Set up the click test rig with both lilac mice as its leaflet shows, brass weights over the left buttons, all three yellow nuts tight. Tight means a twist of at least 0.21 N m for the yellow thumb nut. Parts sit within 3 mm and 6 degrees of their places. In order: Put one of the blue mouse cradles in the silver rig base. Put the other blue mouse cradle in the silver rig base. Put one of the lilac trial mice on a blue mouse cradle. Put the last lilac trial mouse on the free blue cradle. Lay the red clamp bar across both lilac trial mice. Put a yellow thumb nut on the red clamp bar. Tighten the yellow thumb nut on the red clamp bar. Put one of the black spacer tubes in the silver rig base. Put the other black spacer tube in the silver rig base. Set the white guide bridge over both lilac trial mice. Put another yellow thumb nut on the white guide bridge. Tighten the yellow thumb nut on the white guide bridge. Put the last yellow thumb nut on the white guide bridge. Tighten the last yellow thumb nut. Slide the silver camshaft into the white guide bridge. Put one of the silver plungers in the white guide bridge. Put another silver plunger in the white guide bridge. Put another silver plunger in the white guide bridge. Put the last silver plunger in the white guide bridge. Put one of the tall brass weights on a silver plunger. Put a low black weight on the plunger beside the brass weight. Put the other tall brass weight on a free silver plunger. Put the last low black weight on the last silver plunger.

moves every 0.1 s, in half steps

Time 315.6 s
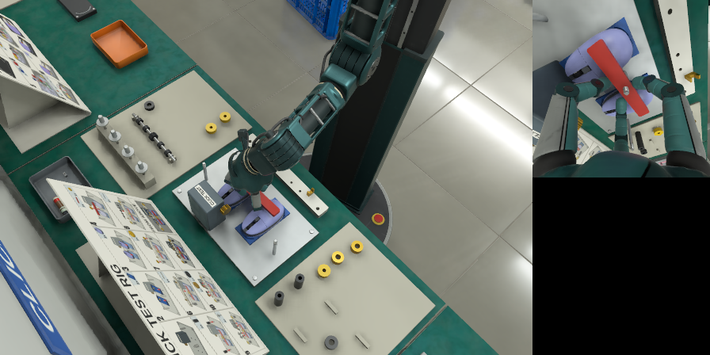C560 R497750379506600503595495469039t500471652i525514652m477513652e549684425

Rm490506501
Rt500498500m496502500
Ri501500500
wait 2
R500496500
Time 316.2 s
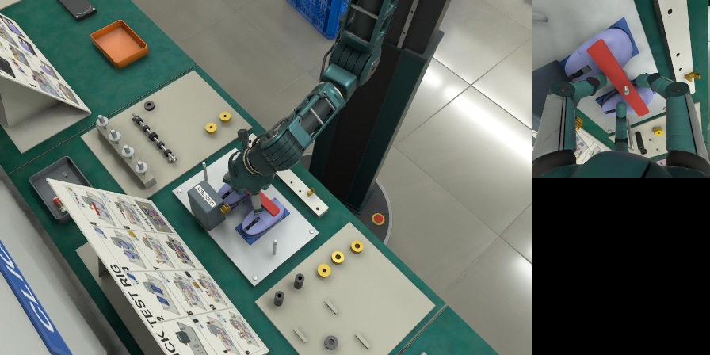C560 R497750379506600503595495469050t500467652i529517653m471517652e549684425

R498484501
R495470504
R479460518
R462460534499498503500
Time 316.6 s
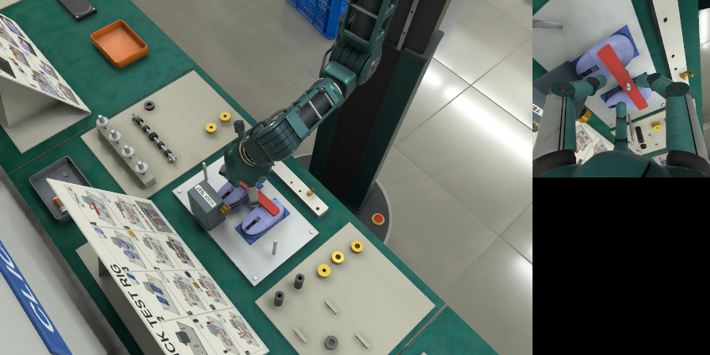C560 R494743381506600503595495469050t500467652i529517653m471517652e549684425

R443470549499496503500
R432480558499494503500
R426484561500494504500
R426488561498494505500
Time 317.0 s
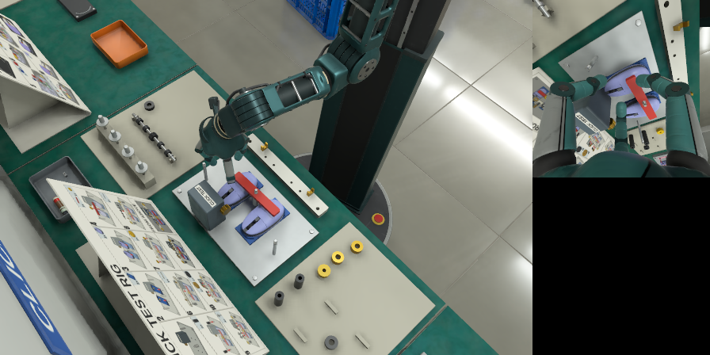C560 R479738394504600502596497473050t500467652i529517653m471517652e548684426

R426490561498492505500
R427492562500492504500
R427498562500494504500
R432508558500496504500
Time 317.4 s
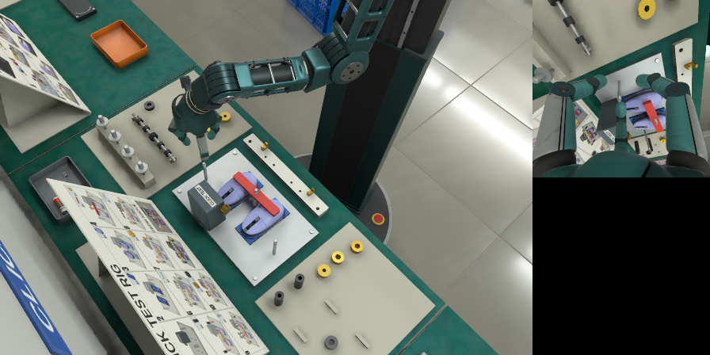C560 R463738408502600500598499478050t500467652i529517653m471517652e543684426

R446524546500496504500
R463538531
R482538514
R495528504
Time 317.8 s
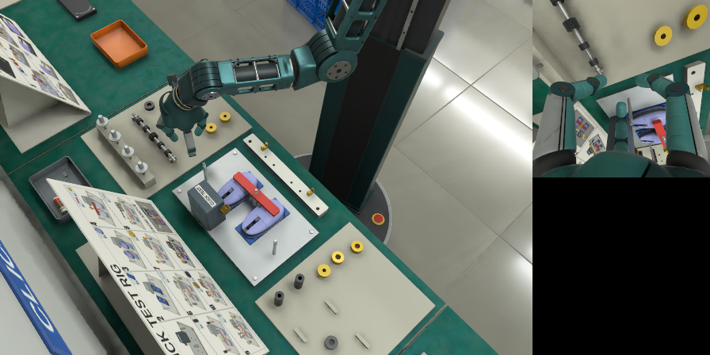C560 R456745413500600500598500479050t500467652i529517653m471517652e537683426

R502516499
R502506499
hold
hold
B496500500
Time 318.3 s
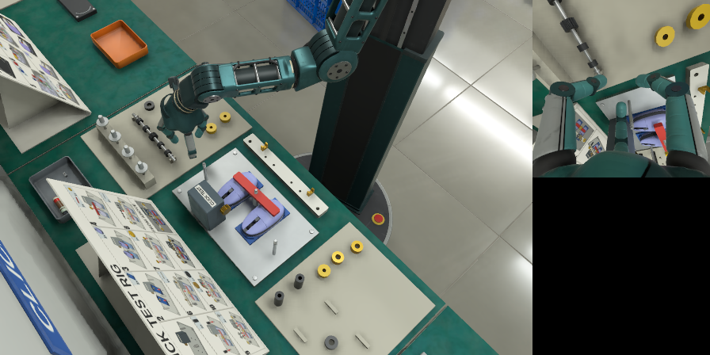C560 R456746413500600500598500479050t500467652i529517653m471517652e538683426

B485500500
B470500500
B456500500
B448500501
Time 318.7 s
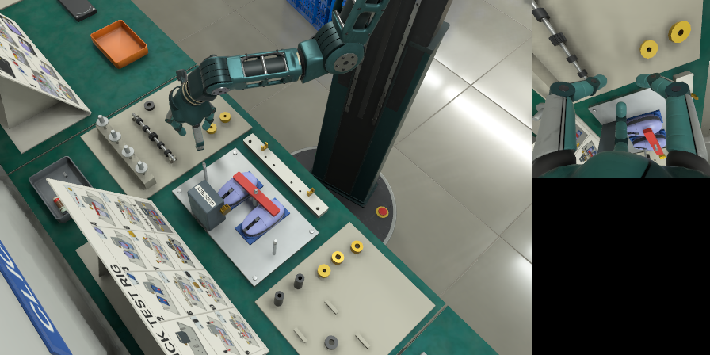C560 R462747422500600501598500479050t500467652i529517653m471517652e544683436

B445500501
B448500500
B456500500
B469500500
